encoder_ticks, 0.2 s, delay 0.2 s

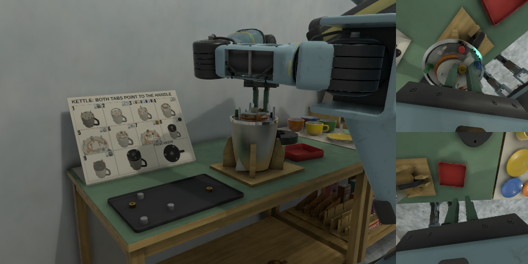R joints 129 69 -80 122 -74 106 -125, 393 -329 297, -1 0 -100, 1 -100 0, 16. L joints 119 9 -83 94 93 -97 16, 448 -28 223, -1 -1 -100, -94 -35 1, 21. Torso joints 404. Base. Camera -159 874 395, 69 -68 -23, -70 -71 0
3521,2837,1140,3434,1211,3258,625,16,3401,2150,1105,3121,3109,946,2229,21,404,0,0,2048

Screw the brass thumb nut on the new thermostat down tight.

3520,2837,1139,3434,1211,3258,625,16,3404,2149,1101,3119,3112,947,2058,8,404,0,0,2048
